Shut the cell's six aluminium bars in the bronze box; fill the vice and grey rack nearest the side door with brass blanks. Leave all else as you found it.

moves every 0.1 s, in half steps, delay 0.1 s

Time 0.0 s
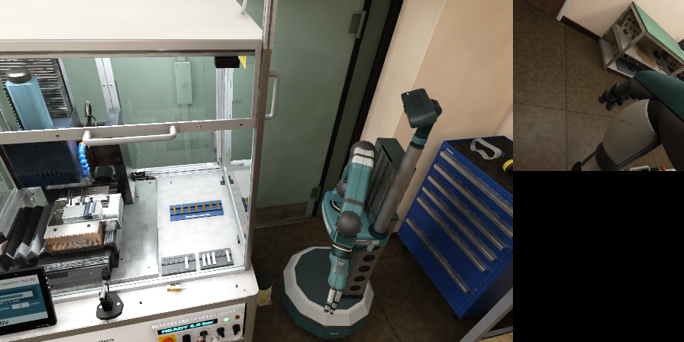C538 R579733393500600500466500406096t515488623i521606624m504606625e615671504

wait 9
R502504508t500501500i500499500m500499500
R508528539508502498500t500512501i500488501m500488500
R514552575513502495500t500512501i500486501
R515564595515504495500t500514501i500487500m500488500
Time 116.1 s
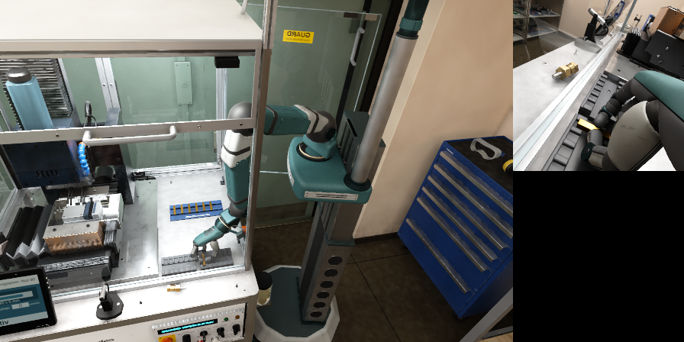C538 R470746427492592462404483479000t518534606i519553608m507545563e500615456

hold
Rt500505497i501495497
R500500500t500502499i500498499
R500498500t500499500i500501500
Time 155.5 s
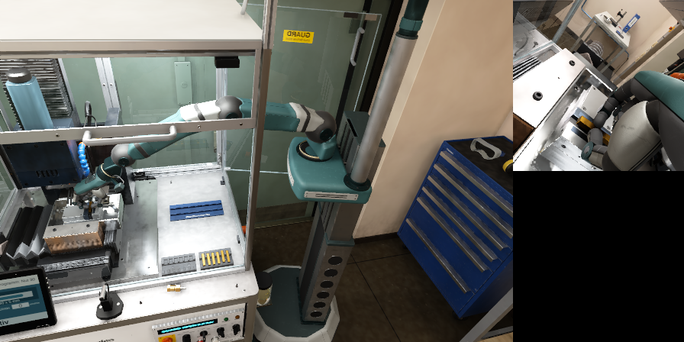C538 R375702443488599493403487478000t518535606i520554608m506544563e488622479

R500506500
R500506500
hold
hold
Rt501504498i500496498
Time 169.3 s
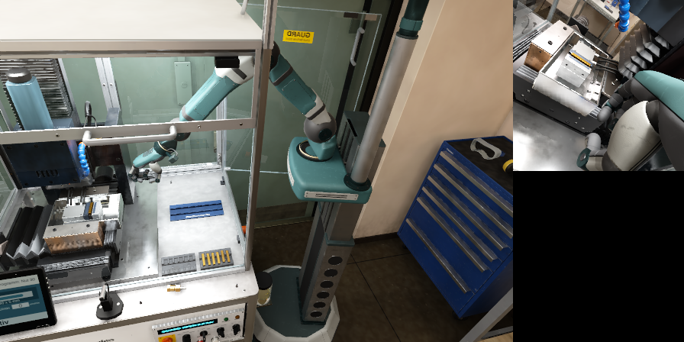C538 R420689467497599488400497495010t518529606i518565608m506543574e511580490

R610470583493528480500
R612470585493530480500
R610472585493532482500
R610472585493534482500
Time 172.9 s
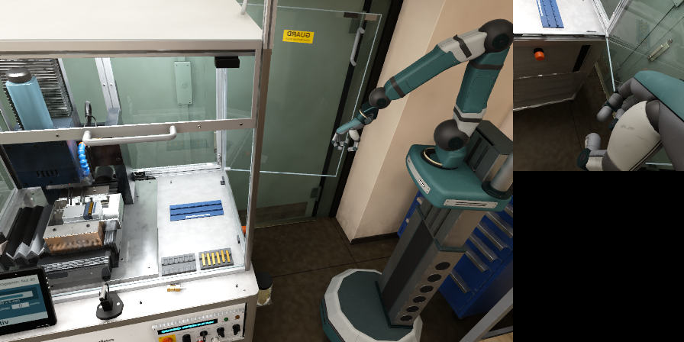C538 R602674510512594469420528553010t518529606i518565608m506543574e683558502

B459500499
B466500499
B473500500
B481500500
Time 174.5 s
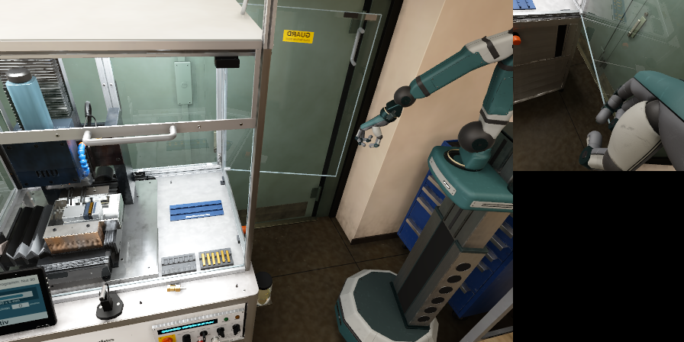C538 R624674522504593464433529568004t517533606i518561608m506543574e706558502

R544498626496554504500t500501500i500495500
R548496628498554508500t500502500i500495500
R544490630505550514500t500503500i500495500
R533484633513542519500t500503500i501495499
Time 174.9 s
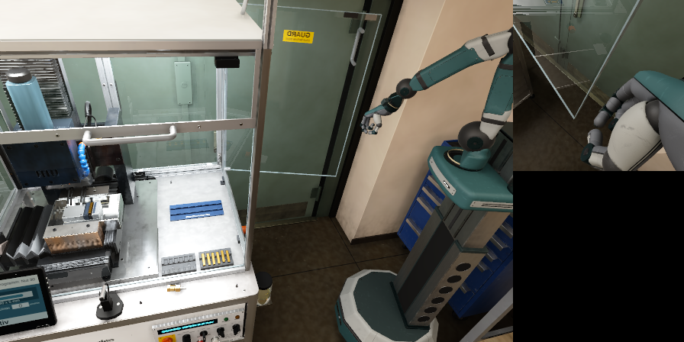C538 R631673546486592463463529588000t517535606i519555608m506543574e707558503

R500476626525528529500t500503500
R467470612534514534500t500503500i500498500
R438460581538502538500t500504500i500499500
R420454550538494538500t500504500
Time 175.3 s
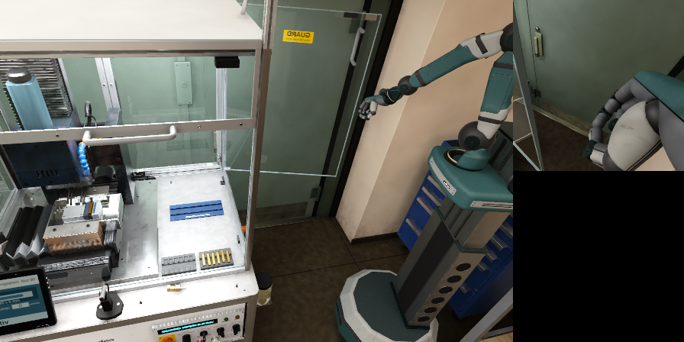C538 R627667571461590484475506597000t517538607i519552608m506543574e704558507

R427462514527490529500t500500499
R441476487517488519500t500502498i500497498m500500499
R455484472511488511500m500500497
R466488466508488510500m500500497
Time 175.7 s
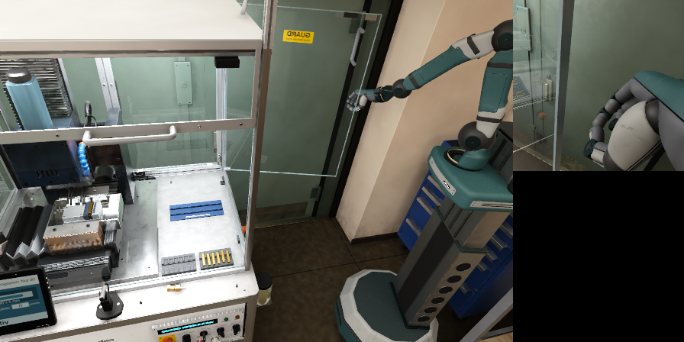C538 R612660573445584495468485594000t517540606i519551608m506543573e700559510

R480492455504490506500m500500497
R493496444500490502500m500500497
R497498434500488500500
R494500426500484500500
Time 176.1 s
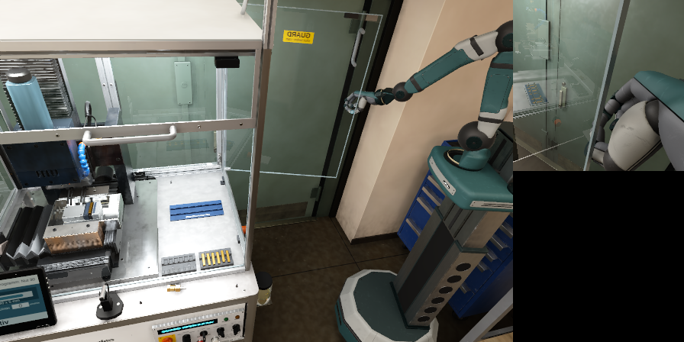C538 R608658563443582493461481590000t517540606i519551607m506544569e701559508

R488500418498482498500
R484500411496478496500
R475500401496474494500t501501499
R469500391496472492500
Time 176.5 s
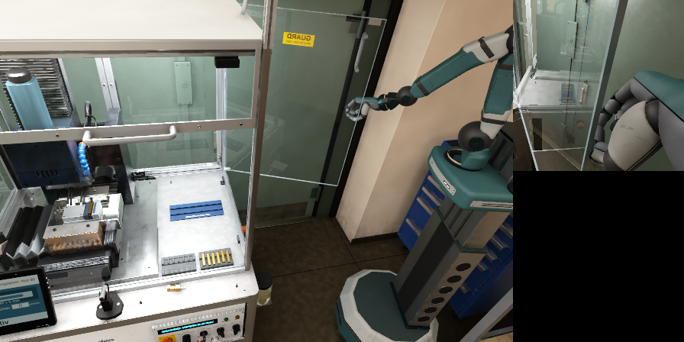C538 R606658546447583484449483584000t517540606i519551607m506544569e705558504

R462500386498470498500
R458500384500470506500
R452502386500470510500i500499499
R446502388500470508500
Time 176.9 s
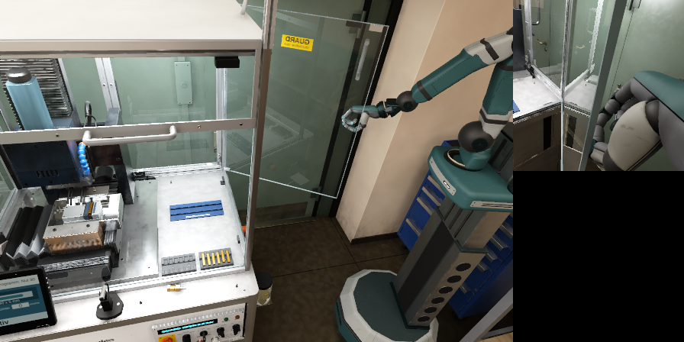C538 R599658523451583474432483572000t518539606i519551607m506544569e706558502

R440500389500470506500
R437500391500472506500
R435500393498474506500
R433500395498476504500
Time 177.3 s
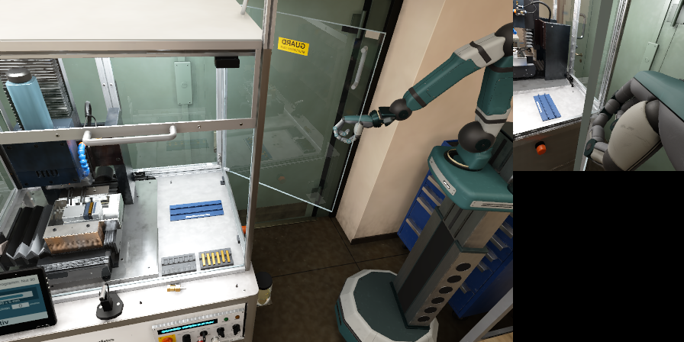C538 R587659501454581465420479556000t518539606i519551607m506544569e697559502

R429500397498478504500t501503499i501497499m500500499
R427500401498480506500m500501498
R423500406498482506500m500500497
R417500410498484506500t500503499m500500497
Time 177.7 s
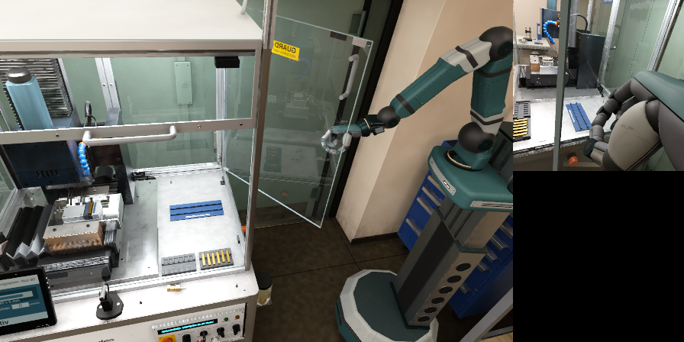C538 R572659480457580458413476544000t518540606i520551607m506544567e684562499

R412500414498486506500m500500498
R410500418498488506500i500497498
R408500424498490506500t500502499i499498499m500500501
R407500432498492506500t500501499i500499499m500500502
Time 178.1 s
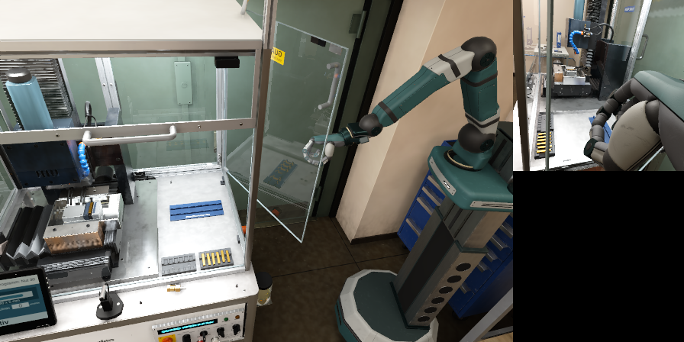C538 R554659462459578453410474535000t517540606i520551607m506544565e670569493

R411500444498494506500
R420500454498496504500m500500502
R430500465498498504500
R443500475498498504500
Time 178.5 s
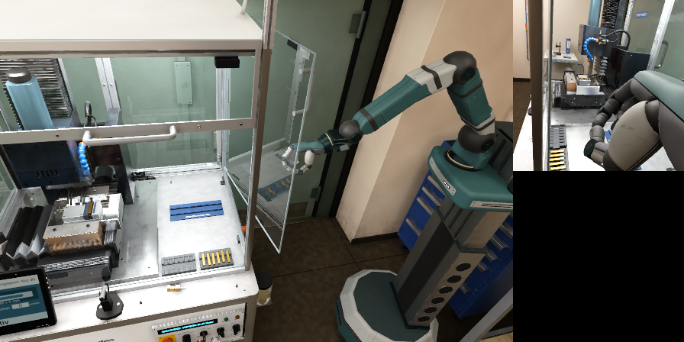C538 R536659450459577451409472531000t517539606i520551607m506544567e657578488

R451500480
R455500484
R459500486498500504500
R463500488
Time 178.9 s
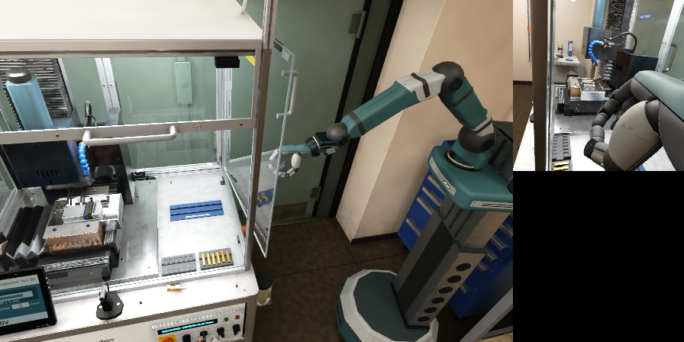C538 R526659446459576450409471530000t517539606i520551607m506544568e649586485

R467500490
R470498491500500502500
R472498491
R476500493
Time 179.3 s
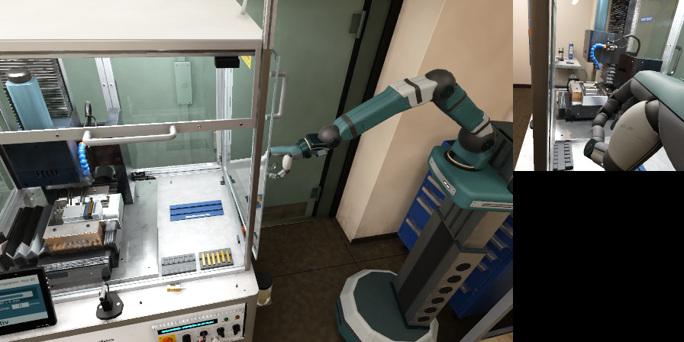C538 R519659443458575449410469530000t517539606i520551607m506544568e645591484

R486500497
hold
hold
hold
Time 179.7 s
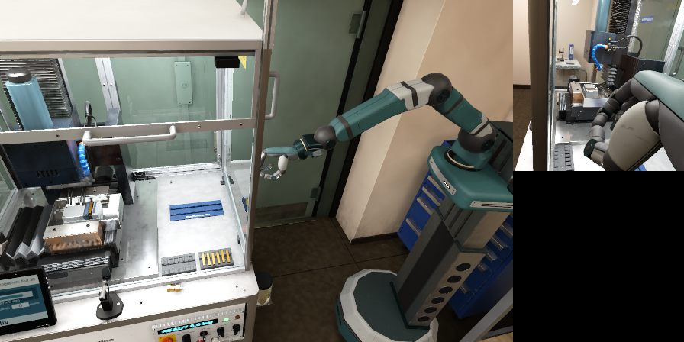C538 R516659442458575449410469530000t517539606i520551607m506544568e643594483

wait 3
R500500498
hold
R500500498500500500500
hold
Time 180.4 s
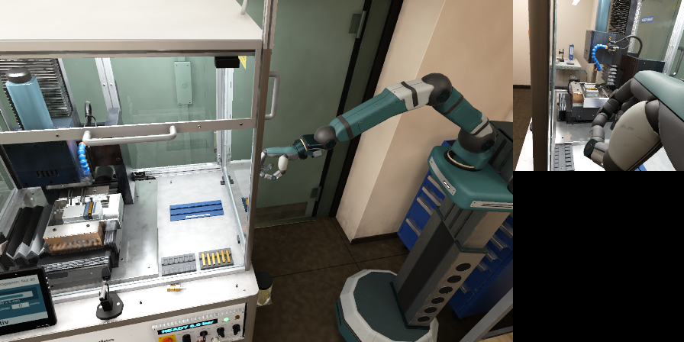C538 R516659442457575449410469530000t517539606i520551607m506544568e643594483

hold
R531500515t500499500i500501500m500500501
R561500525t500493501i499509501m500500503
R576496530t499486501i498518501m500500506
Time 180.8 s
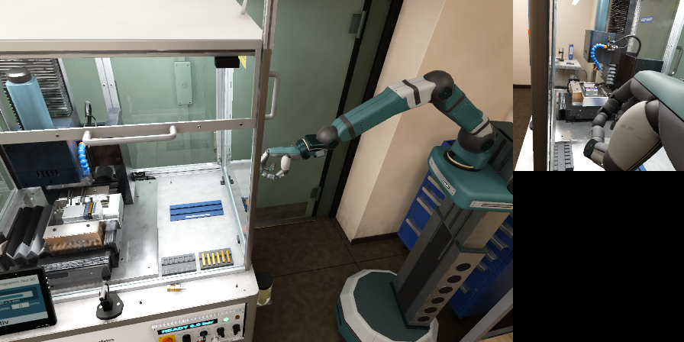C538 R520659444457575449410469530000t517538606i520552607m506544568e644592484

R576498530502500500500t499485500i497519500
R573502528502500500500t500490500i498512499
R567502525t500495500
R545500516m500500501
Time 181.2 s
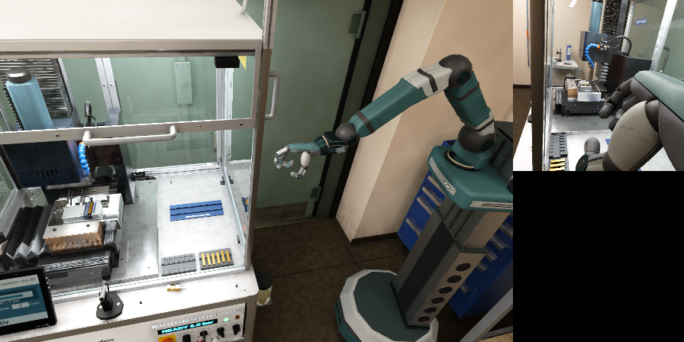C538 R536659451456575450410468531019t517523606i517571607m506544574e654581487

R516500505500500498500
R500502500
hold
hold
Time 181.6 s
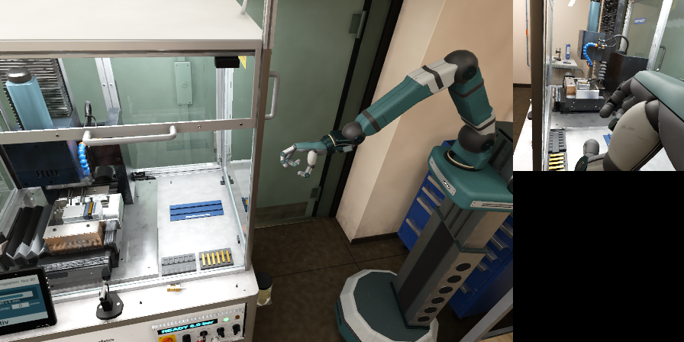C538 R540659452456575450410469531021t517522606i517572607m506544574e657578488

hold
R502498500
R502500500
hold
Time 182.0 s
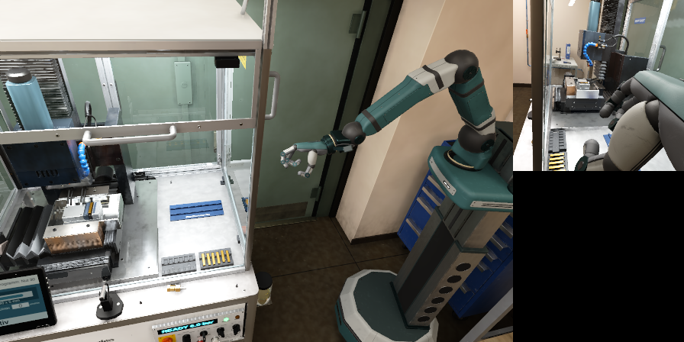C538 R540658452457575450410469531021t517522606i517572607m506544574e658577488

hold
hold
hold
hold
